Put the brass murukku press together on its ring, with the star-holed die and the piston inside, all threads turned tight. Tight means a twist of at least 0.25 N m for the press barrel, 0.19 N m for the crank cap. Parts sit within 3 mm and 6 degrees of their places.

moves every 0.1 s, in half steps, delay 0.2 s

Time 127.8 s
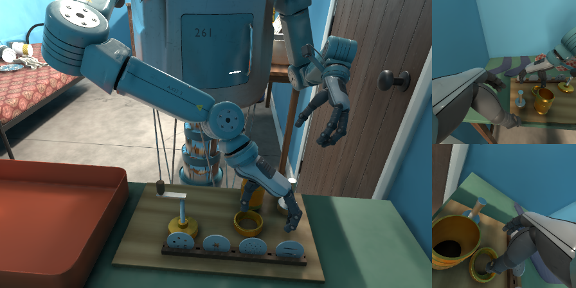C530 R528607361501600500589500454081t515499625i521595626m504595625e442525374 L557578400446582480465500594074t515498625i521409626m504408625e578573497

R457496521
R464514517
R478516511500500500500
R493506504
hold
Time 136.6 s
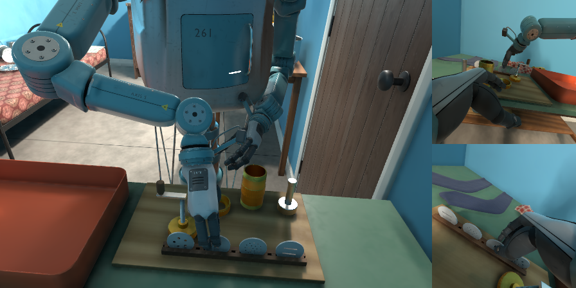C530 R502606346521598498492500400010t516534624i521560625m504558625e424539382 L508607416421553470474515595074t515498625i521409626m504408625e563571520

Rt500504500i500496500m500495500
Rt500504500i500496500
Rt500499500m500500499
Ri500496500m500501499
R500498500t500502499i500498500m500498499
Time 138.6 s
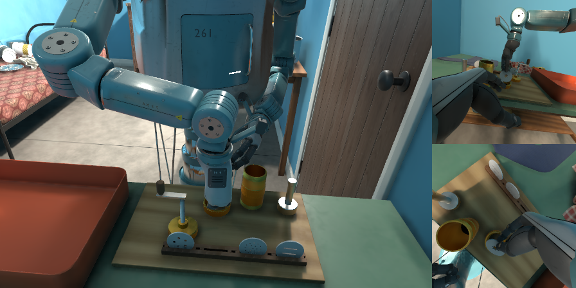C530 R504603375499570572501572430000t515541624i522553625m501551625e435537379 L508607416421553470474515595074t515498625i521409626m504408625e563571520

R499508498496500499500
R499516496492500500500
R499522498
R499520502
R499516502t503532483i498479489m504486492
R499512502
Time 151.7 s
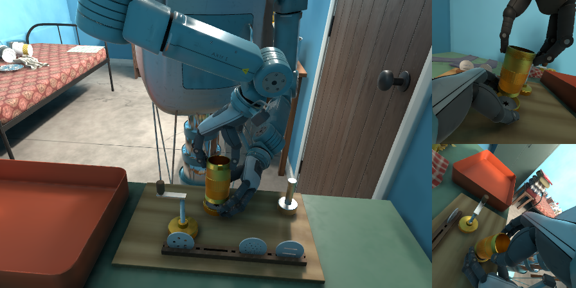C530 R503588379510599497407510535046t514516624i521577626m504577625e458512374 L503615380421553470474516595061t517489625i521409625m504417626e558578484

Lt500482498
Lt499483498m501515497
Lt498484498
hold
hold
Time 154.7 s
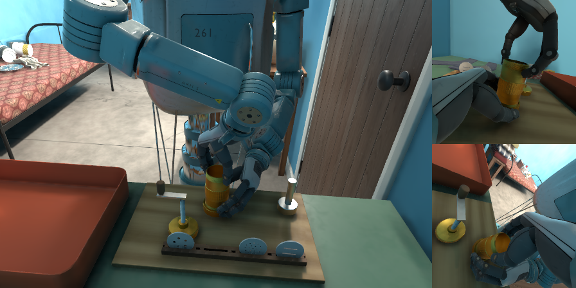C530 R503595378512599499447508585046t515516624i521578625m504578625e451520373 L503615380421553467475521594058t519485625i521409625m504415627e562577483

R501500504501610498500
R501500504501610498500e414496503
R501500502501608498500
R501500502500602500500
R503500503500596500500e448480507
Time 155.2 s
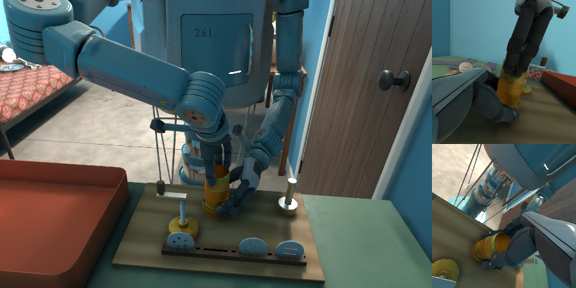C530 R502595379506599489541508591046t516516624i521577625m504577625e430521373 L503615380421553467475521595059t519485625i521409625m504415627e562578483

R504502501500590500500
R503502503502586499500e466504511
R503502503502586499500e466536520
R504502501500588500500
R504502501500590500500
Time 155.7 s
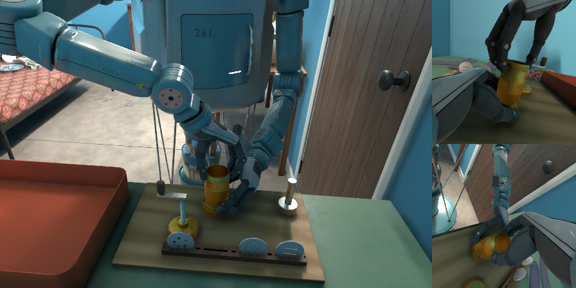C530 R503595379497599488595507532046t516516624i521577625m504577625e417518375 L503615380421553468475521595059t519486625i521409625m504415627e562578483

R504500499500596500500t502528494i499482496m501492498
R503500497500604500500
R503500497501610498500
R504500495501612498500
R504500495500612500500e575558514
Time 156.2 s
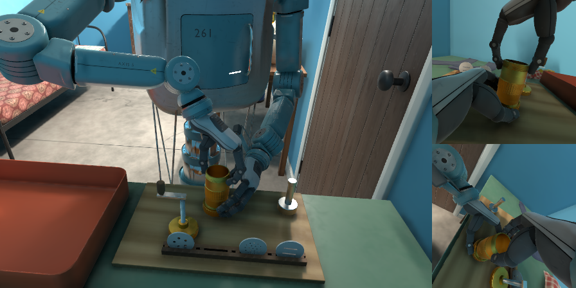C530 R503595379489599495587507451046t514516624i521577625m505577625e415532381 L503615380421553468475521595059t519486625i521409625m504415627e562578483

R502500494499612502500
R501500496499608502500t505529493m500491498
R499500496499602502500e581544524
R501502498502596501500e579490491
R501502498502592501500e580434458
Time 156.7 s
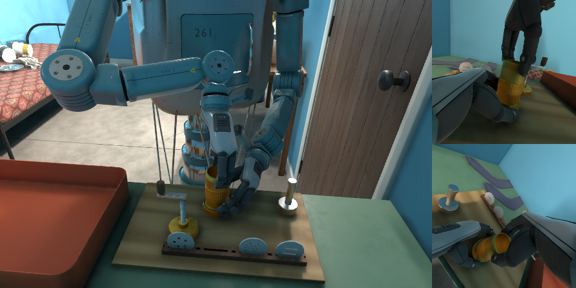C530 R504595379491599506509506401046t514516624i521577625m504577625e432547386 L503615380422553467475521594059t519485625i521409625m504415627e562577483

R499500498499590502500e575414454
R497500497501580502500e562434471
R497500497501568502500e545460487
R498500499501544502500
Re513492497
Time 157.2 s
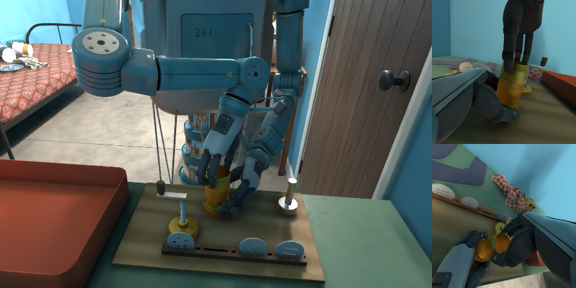C530 R504595378498599510438507422046t514516624i521577625m504577625e449536379 L503615380422553467475521594058t519485625i521409625m504415627e562577483

hold
hold
hold
R500502500t503518497i499489498m501494499
R500502500502498501500t500503500i500498500m500499500e503490497
R500502500502496501500t500499500i500501500m500501500e503486497
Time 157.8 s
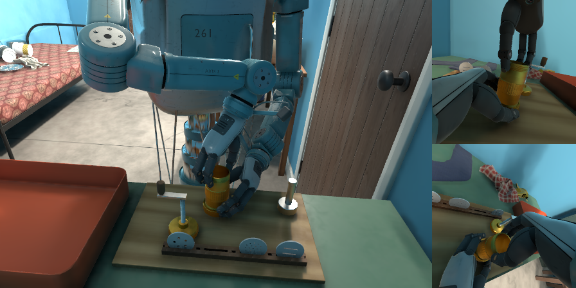C530 R503595378499599511428507431046t514516624i521577625m504577625e453534378 L503615380422553467475521594058t519485625i521409625m504415627e562578483

R500502500502490501500t500499500i500501500m500501500
R502500501500474500500t500499500i500502500m500502500
R500500500501454498500t500498500i500502500m500502500
R499500502499426496500t500493500i500506500m500507500
R498498501500404492500t501494500m500505500e444460476
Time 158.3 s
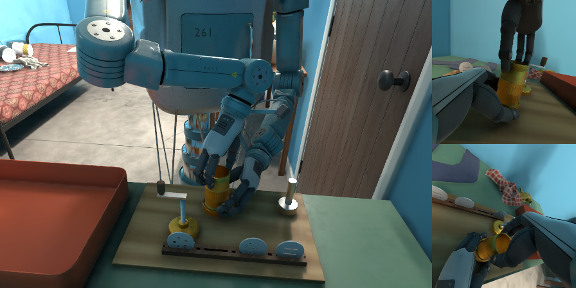C530 R504595378498599511438507422051t514513624i521580625m504580625e452531377 L503615380421553467475521594059t519486625i521409625m504415627e562577483

R499498502501392490500t501497500i500503500m500503500
R500498500503390490500e420450482
R499498502504390493500
R499498502503390497500t500501500e427448495
R499500502502390499500
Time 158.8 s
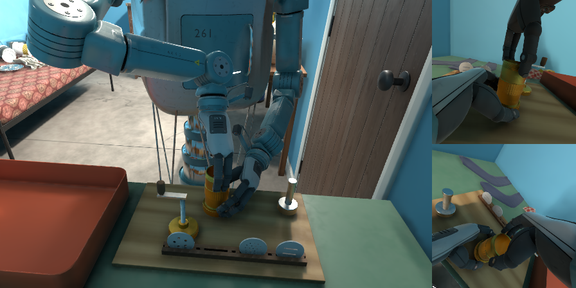C530 R504595378497600509521509403061t515508624i521585625m504585625e437522373 L503615380421553467475521594059t519486625i521409625m504415627e562578483

R500500500502390501500e459442499
R500502500502390501500
R500500500500396500500e521416493
R502498499501426498500
R503498497501458498500
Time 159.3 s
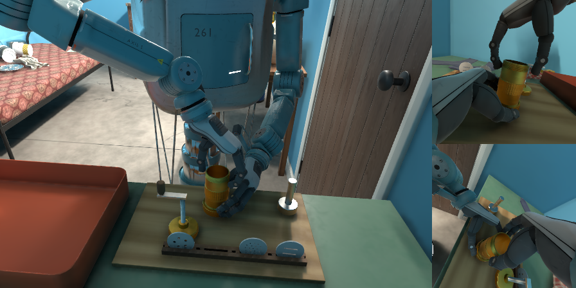C530 R503595379490599503593511464061t515509624i521585625m504585625e424508372 L503615380422553467475521594059t519486625i521409625m504415627e562577483

R501500498502474501500
R500500500502476501500
R501500498500478500500
R500500500500478500500e536466504
R498500499499478502500e530474504
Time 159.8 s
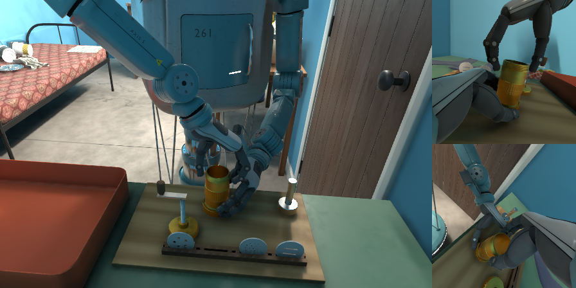C530 R503595379490600500600510500061t515509624i521585625m504585625e433494371 L503615380422553467475521594059t519486625i521409625m504415627e562578483

R501500498499478502500e520488501 Le499500502
R501500498500478500500
R502502501500468500500e464540494
R501500502500450500500
R499500504500438500500e442600499
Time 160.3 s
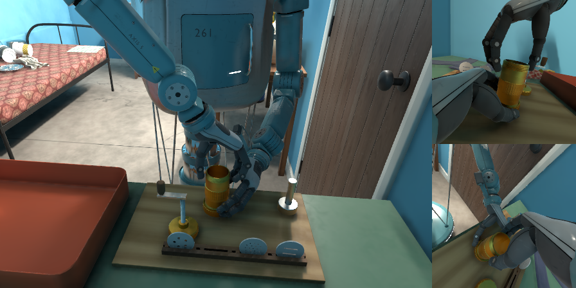C530 R503595379490599497597511520061t515509624i521585625m504585625e438490372 L503615380421553467475521594059t519486625i521409625m504415627e562578483

R496500501500430500500
R496500499500414500500
R498500499500398500500
R498502501500390500500e565528499
R498502501500388500500
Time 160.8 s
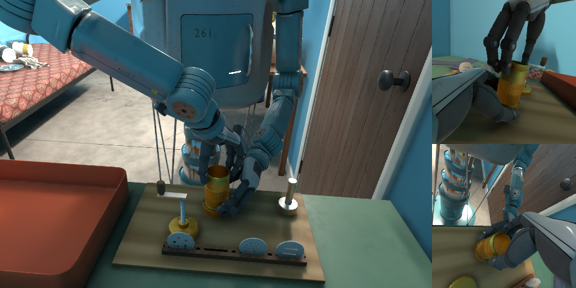C530 R503595379493599492567511574061t515509624i521585625m504585625e430509371 L503615380422553467475521594059t519486625i521409625m504415627e562578483

R498500499500388500500e580506503
R499500498498388501500
R497500497498388501500
R499500498498388501500e565492512
R499500498498388499500
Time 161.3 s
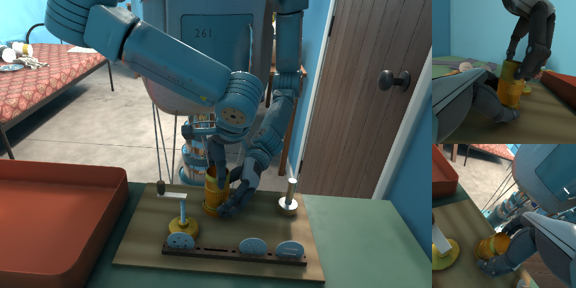C530 R503595379503599490475511596061t515509624i521585625m504585625e448514372 L503615380422553467475521594059t519486625i521409625m504415627e561578483

R499500496500394500500
R499500498499412502500
R501500498499436502500
R500500500500466500500e508502502
hold
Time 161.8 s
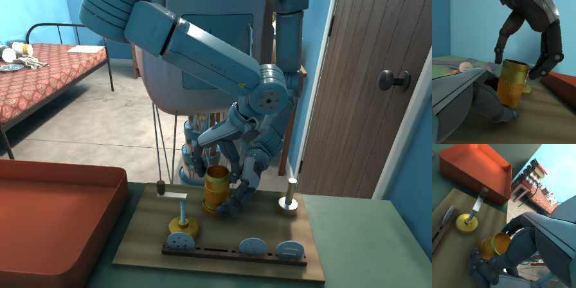C530 R503595378510599496409511541061t515509624i521585625m504585625e460512374 L503615380422553467475521594059t519486625i521409625m504415627e561578483

hold
hold
Rt500503500i500497500m501497500
R500500500500502500500t500505500i500495500m501495500
R500500500500506500500
R500500500500514500500t500504500i500495500m500495500
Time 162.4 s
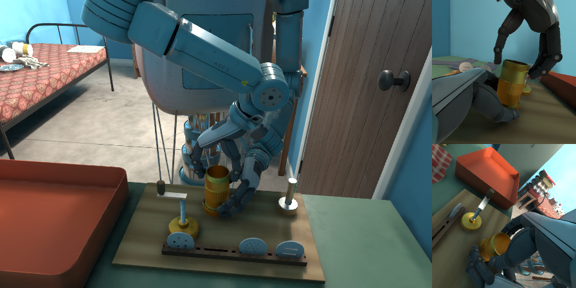C530 R503595378510599497406511533058t515510624i521583626m504584625e461512374 L503615380422553467475521594059t519486625i521409625m504415627e562578483

R500500500500528500500t500504500i500495500m500495500
R500500500500548500500t500504500i500499500m499500500
R502500501500576500500t501506499i500496499m500498499
R502502501500600500500t502520497i499487498m500493499e458514493
R501502502499614498500t503532492i499478495m500488497
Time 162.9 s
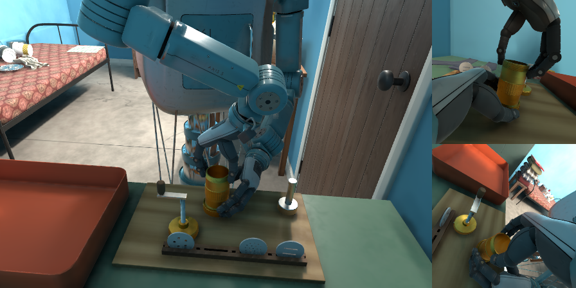C530 R503595378509599494418511556050t515514625i522579626m504580625e459514374 L503615380422553467475521594059t519486625i521409625m504415627e562578483

R501500502499616498500i499478495m500488497e430508489
R500500500500616500500i499477495m501487497
R502500501500616500500t502528493i498480496m501489498e423498493
R502500501501616498500t502524494i498483497m501490498
R501500498501614498500t502521496i498485498m500491499e419486501
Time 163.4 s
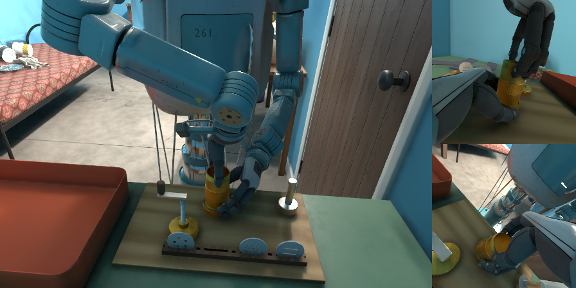C530 R502595379499599489504511599046t515517624i522578625m504578625e444517372 L503615380421553467475521594058t519485625i521409625m504415627e562578483

R501500498500614500500t502518497i499487498m500493499
R502500499498612499500t501516498i499488499e446460502
R501502498498594499500t501514498i499489499m501493499e467450499
R501500498501574498500t500513498m501494499
R501502498500564500500i499490499e503458497
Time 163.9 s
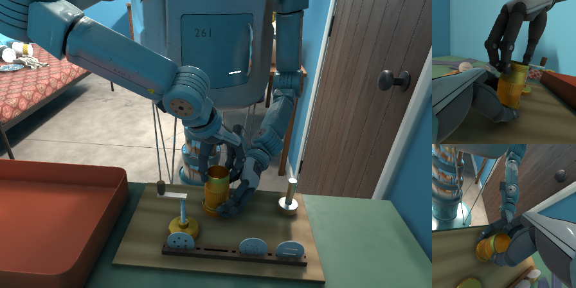C530 R503595379491599494586511550047t516516625i522578626m504578625e426512372 L503615380421553467475521595058t519485625i521409625m504415627e562578483

R499502498500562500500t500513498
R498502499500564500500t500514498
R501502498500570500500t500515498i499489498
R499502498499576502500
R499502496499592502500
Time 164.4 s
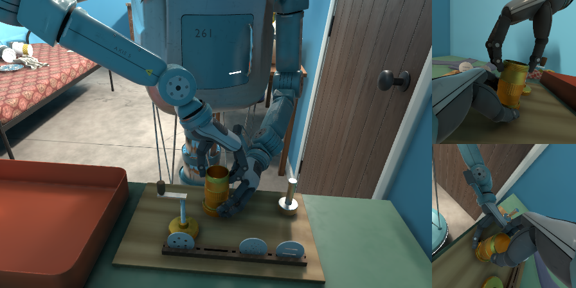C530 R503595379490599500599510495047t515516624i522578626m504578626e423506372 L503615380421553467475521595058t519485625i521409625m504415627e562578483

R499502496500608500500e508564510
R499500496500616500500t501516497i499489498
R499500498498616499500
R499502498498616499500m500493498e566556508
R499502498500616500500t502517497i499488498
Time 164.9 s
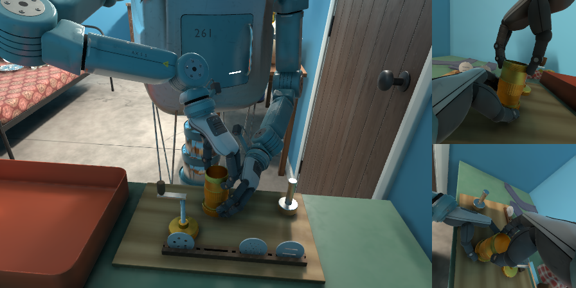C530 R503595379493599509559511420047t515516624i522578625m504578626e422522375 L503615380421553467475521595058t519485625i521409625m504415627e562578483

R499500498500616500500e575550514
R498500499500614500500t502519497e573538514
R498500501499594502500i499487498e564512507
R498500501499568502500e548492501
R498500499500538500500
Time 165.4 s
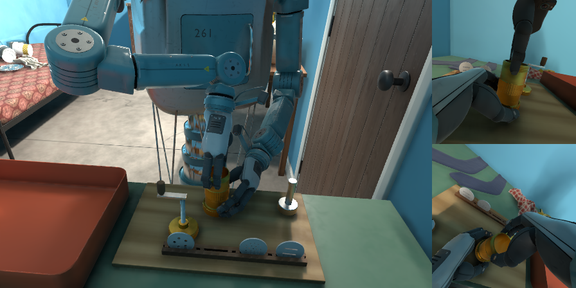C530 R503595378505599510464511407047t515516624i522577625m504578625e439535378 L503615380421553467475521595059t519486625i521409625m504415627e562578483

R498500499500514500500
hold
hold
R500500500500496500500t500510499i499494499m500497499
R500500500500492500500t499500500i500499500m500499500
